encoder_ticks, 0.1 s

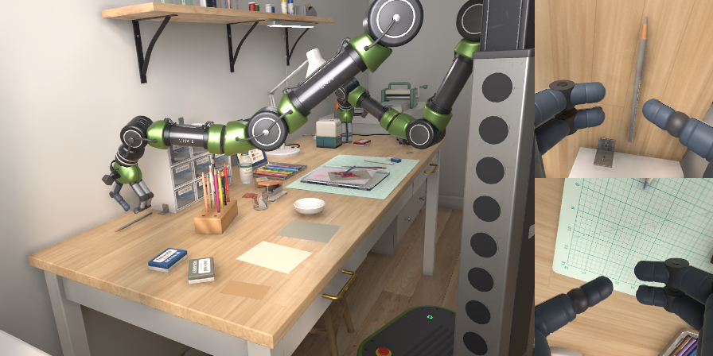R joints -6 19 102 -30 -92 -138, 602 -219 818, 0 -1 -100, -71 71 0, 17, tips 0 -18 130, 12 17 131, -12 17 131. L joints 44 46 51 13 -61 157, 600 691 781, -4 -1 -100, 91 41 -4, 29, tips 0 24 129, 12 -23 131, -12 -23 131. Torso joints 500. Base. Camera -530 1089 1188, 75 -59 -28, -63 -77 -6
1977,2265,3204,1703,997,479,17,0,-18,130,12,17,131,-12,17,131,2546,2569,2628,2201,1352,3838,29,0,24,129,12,-23,131,-12,-23,131,500,0,0,2048

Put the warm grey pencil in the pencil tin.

1977,2265,3204,1703,997,479,17,0,-18,130,12,17,131,-12,17,131,2540,2569,2621,2205,1377,3846,22,0,20,129,12,-18,131,-12,-18,131,500,0,0,2048
